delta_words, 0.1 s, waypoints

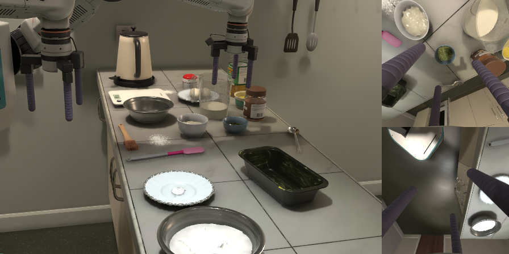R -294 373 1051, 0 100 0, 48 0 88, 116. L 150 406 1468, -1 100 0, 19 0 98, 108. Camera 578, 1 36 93, 100 -4 0

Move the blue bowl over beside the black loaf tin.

R right 0 L right 18 down 76 near 8 ccw 2 tipright 1
